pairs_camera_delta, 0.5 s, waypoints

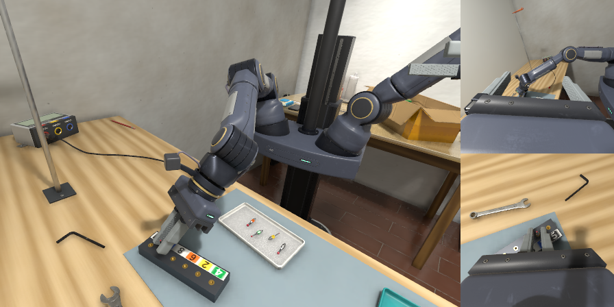R -127 168 448, -60 80 2, -52 -41 75, 14. L 337 -153 394, -95 -13 27, 28 -10 95, 110. Camera 405, 7 -89 -45

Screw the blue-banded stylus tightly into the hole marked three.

R: position x=-2 y=+0 z=+3 rotation rx=+3.4 ry=-38.6 rz=-19.5 | L: position x=+0 y=+0 z=+0 rotation rx=-0.1 ry=+0.0 rz=+0.0
